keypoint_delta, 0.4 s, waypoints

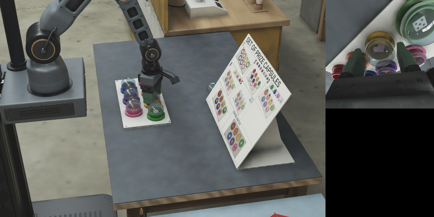R -62 1044 1692, 0 100 0, -36 0 -93, 66. Base. Camera 1084, -1 55 84, 100 2 0

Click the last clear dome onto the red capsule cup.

R506467504498500511503500490 B500500500
